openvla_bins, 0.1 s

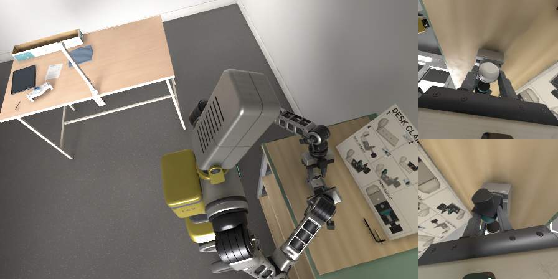R 461 213 1015, 43 -6 90, -78 47 41, 34. L 446 151 1053, 20 81 56, 97 -25 2, 44. Base. Camera 1106, -11 -50 -86

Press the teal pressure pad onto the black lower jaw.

128 129 127 128 129 128 1 128 128 128 128 129 128 77 128 128 128
